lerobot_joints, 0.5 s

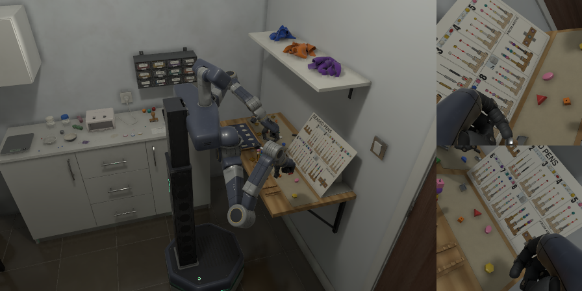R joints 91 63 -48 129 93 -101 -1, 320 -291 1067, 0 0 -100, 87 49 0, 13, tips 17 27 106, 18 66 108, 6 43 74, -10 40 66, -21 39 59. L joints 40 101 -88 119 72 -60 51, 416 38 1025, 0 0 -100, -81 59 0, 1, tips 18 -34 106, 19 -57 108, 7 -44 65, -10 -42 58, -22 -41 53. Torso joints 578. Base. Camera -297 -1358 2062, 23 79 -57, 96 -28 0
{"right_j1.pos": 91.4, "right_j2.pos": 63.2, "right_j3.pos": -48.3, "right_j4.pos": 128.8, "right_j5.pos": 92.8, "right_j6.pos": -101.0, "right_j7.pos": -1.1, "right_grip.pos": 14, "right_thumb_x.pos": 17.0, "right_thumb_y.pos": 26.8, "right_thumb_z.pos": 106.3, "right_index_x.pos": 17.5, "right_index_y.pos": 66.4, "right_index_z.pos": 107.6, "right_middle_x.pos": 6.2, "right_middle_y.pos": 43.2, "right_middle_z.pos": 73.9, "right_ring_x.pos": -9.7, "right_ring_y.pos": 40.3, "right_ring_z.pos": 65.8, "right_little_x.pos": -21.4, "right_little_y.pos": 39.4, "right_little_z.pos": 59.2, "left_j1.pos": 40.3, "left_j2.pos": 101.1, "left_j3.pos": -88.1, "left_j4.pos": 119.3, "left_j5.pos": 72.3, "left_j6.pos": -60.3, "left_j7.pos": 51.2, "left_grip.pos": 1, "left_thumb_x.pos": 18.0, "left_thumb_y.pos": -34.3, "left_thumb_z.pos": 105.9, "left_index_x.pos": 19.0, "left_index_y.pos": -56.6, "left_index_z.pos": 108.2, "left_middle_x.pos": 6.5, "left_middle_y.pos": -44.3, "left_middle_z.pos": 65.5, "left_ring_x.pos": -10.4, "left_ring_y.pos": -41.7, "left_ring_z.pos": 58.3, "left_little_x.pos": -21.6, "left_little_y.pos": -40.6, "left_little_z.pos": 52.8, "t1.pos": 577.7, "forward.pos": 0.0, "left.pos": 0.0, "turn_left.pos": 0.0}

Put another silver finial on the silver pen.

{"right_j1.pos": 91.4, "right_j2.pos": 63.1, "right_j3.pos": -48.4, "right_j4.pos": 128.9, "right_j5.pos": 92.7, "right_j6.pos": -101.0, "right_j7.pos": -1.1, "right_grip.pos": 14, "right_thumb_x.pos": 17.0, "right_thumb_y.pos": 26.8, "right_thumb_z.pos": 106.2, "right_index_x.pos": 17.5, "right_index_y.pos": 66.3, "right_index_z.pos": 107.5, "right_middle_x.pos": 6.2, "right_middle_y.pos": 43.6, "right_middle_z.pos": 73.4, "right_ring_x.pos": -9.7, "right_ring_y.pos": 40.3, "right_ring_z.pos": 65.9, "right_little_x.pos": -21.2, "right_little_y.pos": 39.5, "right_little_z.pos": 59.3, "left_j1.pos": 27.7, "left_j2.pos": 104.9, "left_j3.pos": -85.1, "left_j4.pos": 125.5, "left_j5.pos": 71.1, "left_j6.pos": -67.4, "left_j7.pos": 66.2, "left_grip.pos": 0, "left_thumb_x.pos": 18.4, "left_thumb_y.pos": -36.9, "left_thumb_z.pos": 104.9, "left_index_x.pos": 19.5, "left_index_y.pos": -53.0, "left_index_z.pos": 106.4, "left_middle_x.pos": 6.5, "left_middle_y.pos": -43.9, "left_middle_z.pos": 65.8, "left_ring_x.pos": -10.6, "left_ring_y.pos": -41.9, "left_ring_z.pos": 58.1, "left_little_x.pos": -21.2, "left_little_y.pos": -40.5, "left_little_z.pos": 52.7, "t1.pos": 578.3, "forward.pos": 0.0, "left.pos": 0.1, "turn_left.pos": 0.0}
